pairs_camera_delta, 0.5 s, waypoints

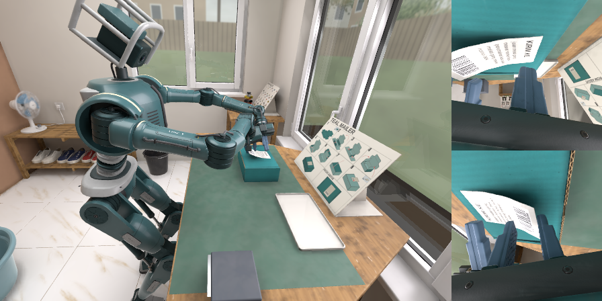R 123 -5 998, 19 55 81, -96 29 3, 28. L 204 -11 1023, 14 93 -35, 98 -17 -6, 0. Base. Camera 1329, 3 -90 -44

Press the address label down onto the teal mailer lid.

R: position x=-1 y=-1 z=+1 | L: position x=+2 y=+27 z=+9 rotation rx=+0.2 ry=-0.1 rz=-0.4 | base forward=+0 left=+0 turn_left=+0.0
